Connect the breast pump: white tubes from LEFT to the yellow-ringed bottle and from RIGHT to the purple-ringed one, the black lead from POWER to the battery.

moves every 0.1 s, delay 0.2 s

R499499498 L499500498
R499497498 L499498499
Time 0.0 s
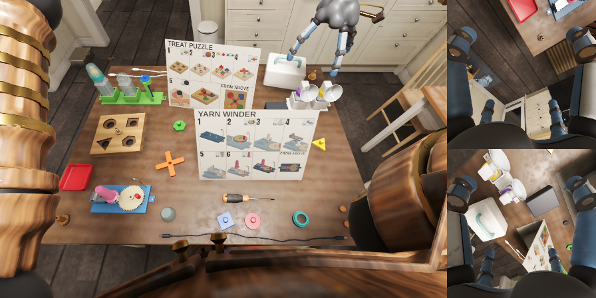C560 R584607411500600500402500479195t500390679i609500679m500609679r391500679e642548324 L326598289500600500598500521195t500610679i610500679m500390679r390500679e417534336 E488560

R499493499e497495504 L499494499e501496501
R499487499e497488504 L499488499e501489501
R499481498e497483503 L499483498e501484501
R499477498e497480503 L500479498e501481500
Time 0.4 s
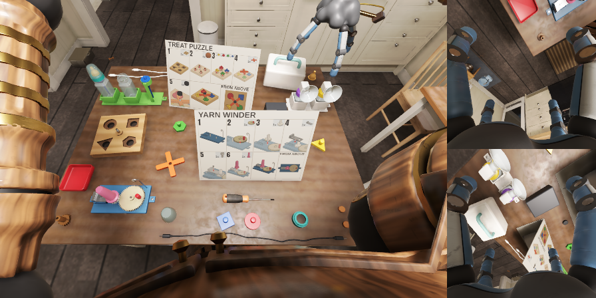C560 R584607411500600500402500479195t500390679i609500679m500609679r391500679e642549324 L325597289500600500598500521195t500610679i610500679m500390679r390500679e417535336 E488560

R499472498e497478504 L500474498e501479500
R499473498e497478504 L499475499e501479500
R499477499e497480504 L499478499e501481500
R499481499e497483504 L499482498e501483501
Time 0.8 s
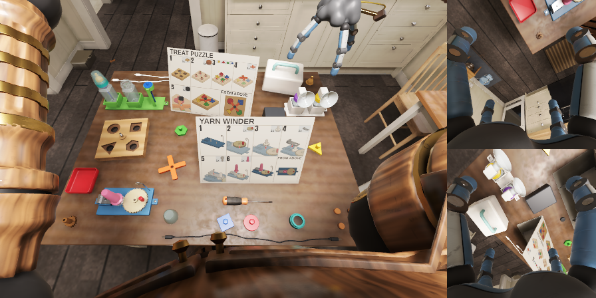C560 R584605411500600500402500479195t500390679i609500679m500609679r391500679e642548324 L326596289500600500598500521195t500610679i610500679m500390679r390500679e417535336 E488560

R499479499e497481504 L499480498e501482501
R499477498e497480503 L499478499e501481501
R499479498e498481503 L499480498e501481501
R499479498e497480503 L499480498e501481501
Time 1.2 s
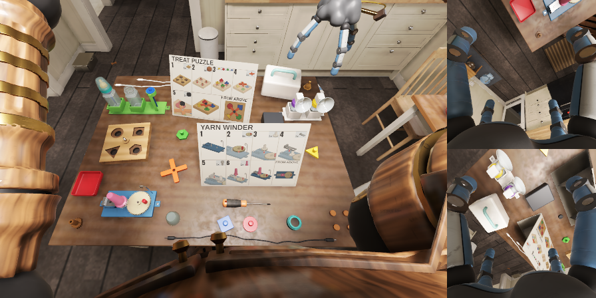C560 R584605411500600500402500479195t500390679i609500679m500609679r391500679e642548324 L326596289500600500598500521195t500610679i610500679m500390679r390500679e417535336 E488560

R499478498e497480504 L499479498e501481501
R499477498e497480504 L499479499e501481501
R499477498e497479504 L499478499e501480501
R499477499e497479504 L499478498e501479500
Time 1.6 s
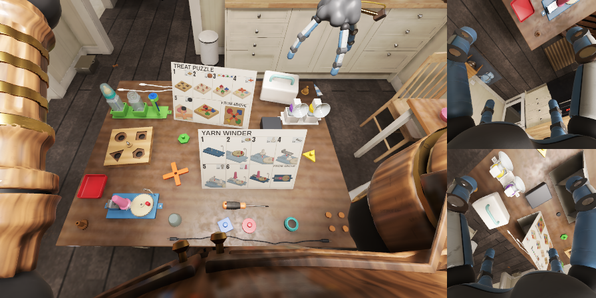C560 R584605411500600500402500479195t500390679i609500679m500609679r391500679e642548324 L326596289500600500598500521195t500610679i610500679m500390679r390500679e417535336 E488560

R499479498e497480504 L499480498e501481500
R499480498e497482504 L499482498e501483501
R499483498e498483504 L499485498e501484501
R499488499e498487504 L499490498e501488501
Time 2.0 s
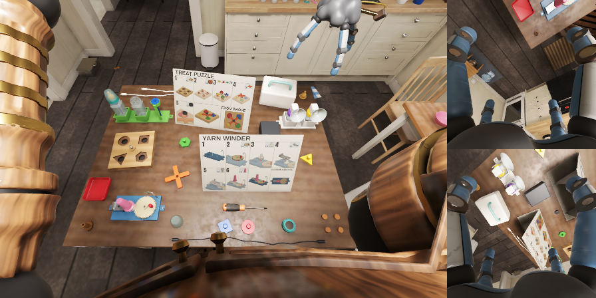C560 R584605411500600500402500479195t500390679i609500679m500609679r391500679e642548324 L326596289500600500598500521195t500610679i610500679m500390679r390500679e417534336 E488560

L499495499
hold
hold
hold
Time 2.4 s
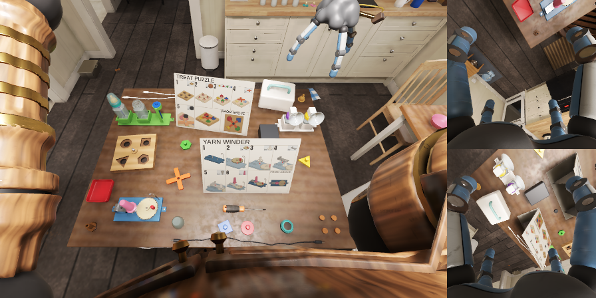C560 R584607411500600500402500479195t500390679i609500679m500609679r391500679e642548324 L326598289500600500598500521195t500610679i610500679m500390679r390500679e417534336 E488560

hold
hold
B499502499
L499500498 B497507497
B495512495
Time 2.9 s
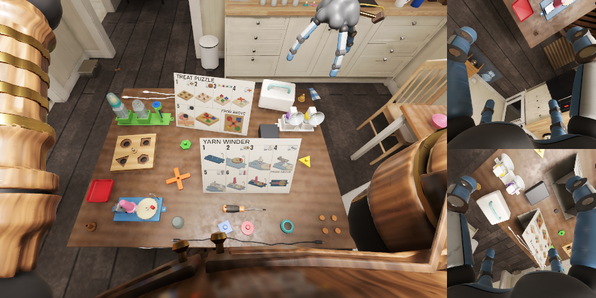C560 R584607411500600500402500479195t500390679i609500679m500609679r391500679e642548324 L326597289500600500598500521195t500610679i610500679m500390679r390500679e417534336 E488560

B493518493
B490523490
B488528488
B487532486
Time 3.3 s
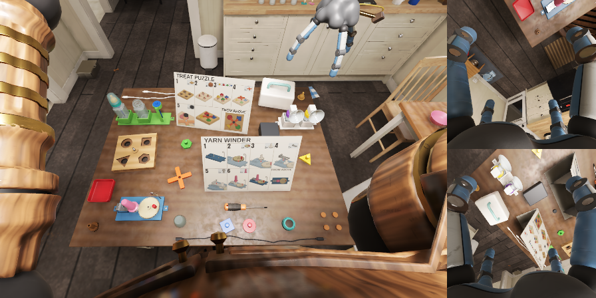C560 R583607411500600500402500479195t500390679i609500679m500609679r391500679e641547323 L325597289500600500598500521195t500610679i610500679m500390679r390500679e415534335 E488560

B485537484
B483541482
R499499498 B482545481
B480549479
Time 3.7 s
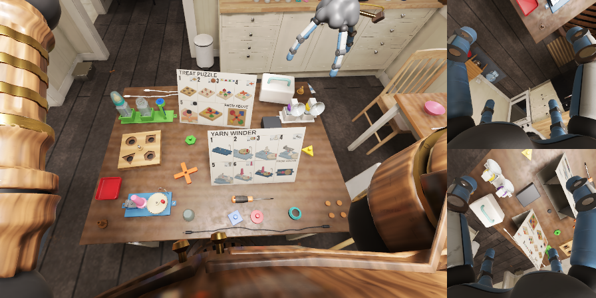C560 R584607411500600500402500479195t500390679i609500679m500609679r391500679e642547324 L325597289500600500598500521195t500610679i610500679m500390679r390500679e416534336 E488560

B479553478
B478556476
B477558475
B475561474
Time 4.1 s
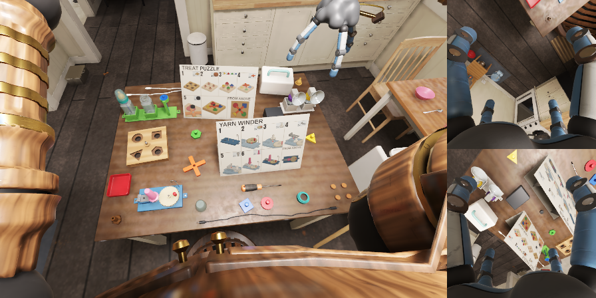C560 R584607411500600500402500479195t500390679i609500679m500609679r391500679e641547324 L325597289500600500598500521195t500610679i610500679m500390679r390500679e416534336 E488560

B475563473
B474565472
B474566472
B473567472
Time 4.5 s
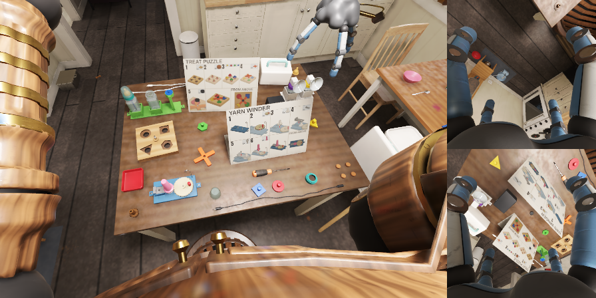C560 R584607411500600500402500479195t500390679i609500679m500609679r391500679e642548324 L325597289500600500598500521195t500610679i610500679m500390679r390500679e416534336 E488560

B473567472
B473567471
B474567471
B474566472
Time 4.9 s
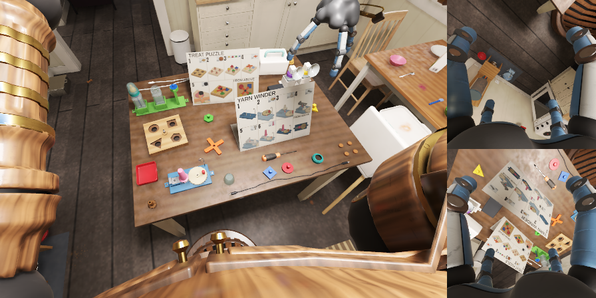C560 R584607411500600500402500479195t500390679i609500679m500609679r391500679e642548324 L325598289500600500598500521195t500610679i610500679m500390679r390500679e417534336 E488560

B474565473
B475563473
B476561473
B477558475
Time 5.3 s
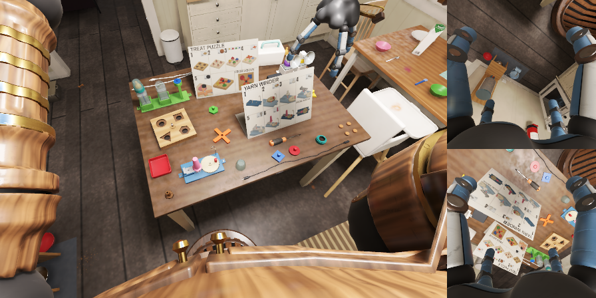C560 R584607411500600500402500479195t500390679i609500679m500609679r391500679e642548324 L325597289500600500598500521195t500610679i610500679m500390679r390500679e417534336 E488560

B478556477
B479553478
L500500499 B480549479
B482545480
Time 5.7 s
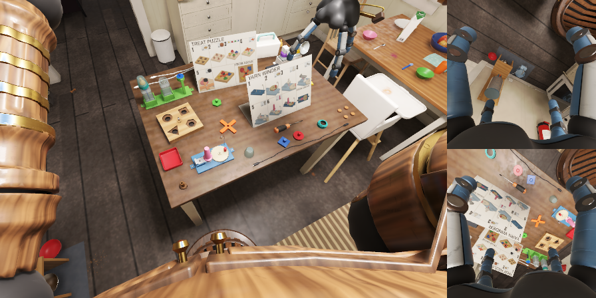C560 R584607411500600500402500479195t500390679i609500679m500609679r391500679e642548325 L326598290500600500598500521195t500610679i610500679m500390679r390500679e417534337 E488560

B483541482
B485536484
B487532487
B489527488
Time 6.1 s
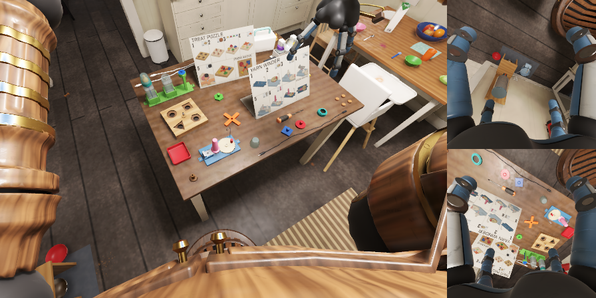C560 R584606411500600500402500479195t500390679i609500679m500609679r391500679e643548325 L326598290500600500598500521195t500610679i610500679m500390679r390500679e418534337 E488560

B490522490
B493517493
B495512495
B497507497
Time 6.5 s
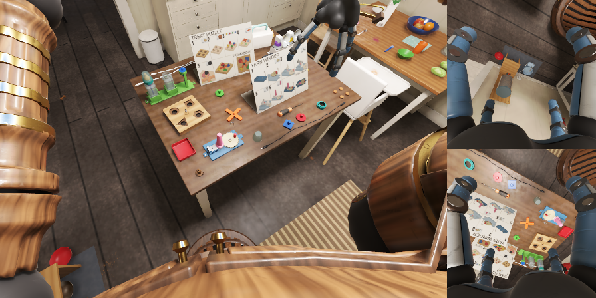C560 R584606411500600500402500479195t500390679i609500679m500609679r391500679e643548325 L326598290500600500598500521195t500610679i610500679m500390679r390500679e418534337 E488560

hold
hold
hold
hold
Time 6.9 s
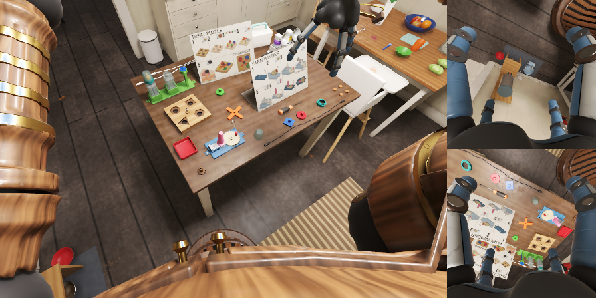C560 R584606411500600500402500479195t500390679i609500679m500609679r391500679e643548325 L326598290500600500598500521195t500610679i610500679m500390679r390500679e418534337 E488560

hold
L497500496
L497499496500499500500
L497499496499499501500
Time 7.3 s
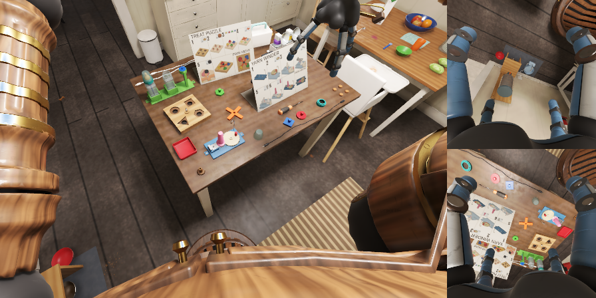C560 R584607411500600500402500479195t500390679i609500679m500609679r391500679e642548324 L326597289500600500598500521195t500610679i610500679m500390679r390500679e417534336 E488560

L497499496
L497498496499499501500
L497497495499499501500e500508502
L496497495499499502500e500510502
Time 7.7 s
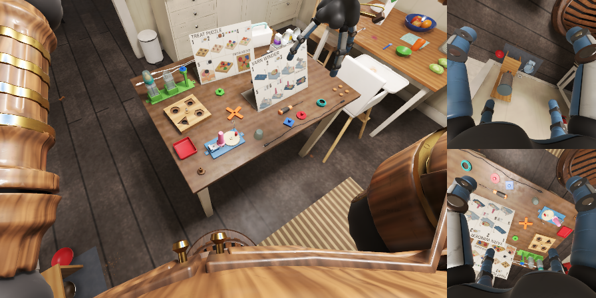C560 R584607411500600500402500479195t500390679i609500679m500609679r391500679e642548324 L325597288499600499598501522195t500610679i610500679m500390679r390500679e417535336 E488560

L495497494498498502500e500509502
L495497493498498502500e500509502
L495497493498498502500e499507501
L494496493498498502500e500509502
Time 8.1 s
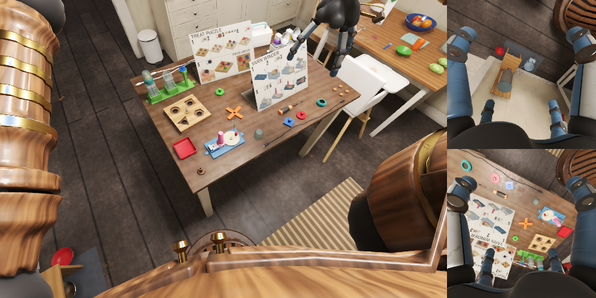C560 R584607411500600500402500479195t500390679i609500679m500609679r391500679e642548324 L323596287496600496597504524195t500610679i610500679m500390679r390500679e416537337 E488560

L494495492498498502500e499510502
L494495492498498502500e498512502
L494495492497498503500e499513502
L493495491497498503500e499512502
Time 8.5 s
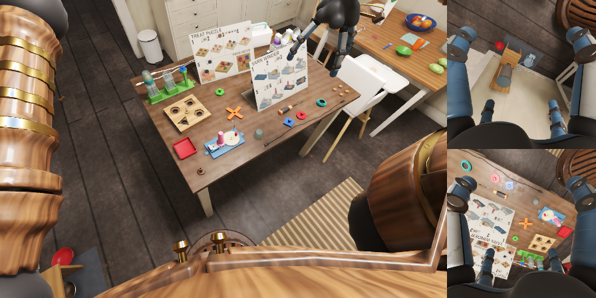C560 R584607411500600500402500479195t500390679i609500679m500609679r391500679e642548324 L321594284493600493596508527195t500610679i610500679m500390679r390500679e415540337 E488560

L494494491497498503500e498511501
L494493491497497504500e500514502
L493492491497497504500e500513502
L493492491496497504500e498514501
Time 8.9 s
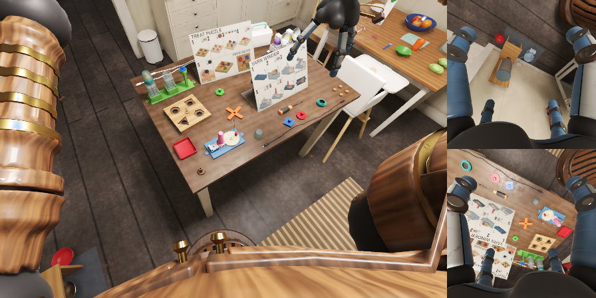C560 R584607411500600500402500479195t500390679i609500679m500609679r391500679e642548324 L319591281489599488595514529195t500610679i610500679m500390679r390500679e414545338 E488560

L493492491496497504500e498515501
L493492491496497504500e498516501
L493491491496497504500e498516501
L493491491496497505500e499517501
